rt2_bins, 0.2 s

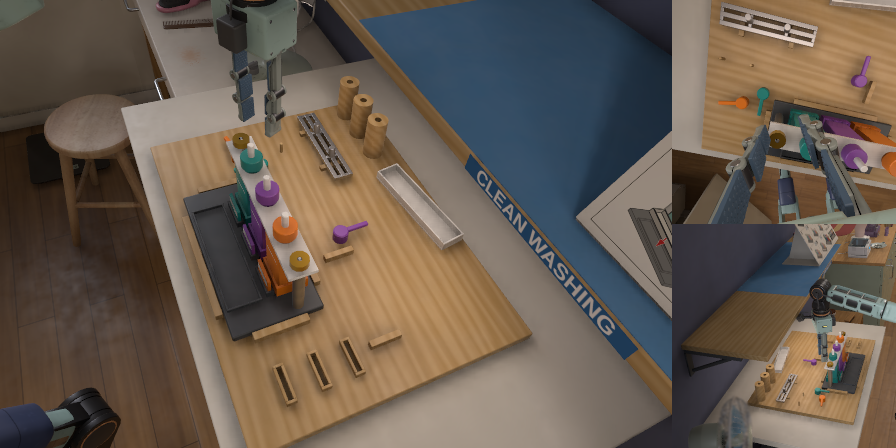R 604 83 188, -1 -1 -100, 15 -99 0, 42. Base. Camera 250 -398 671, 48 41 -78, 72 -69 8

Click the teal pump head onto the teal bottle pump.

0 139 147 95 128 127 147 178 128 128 128
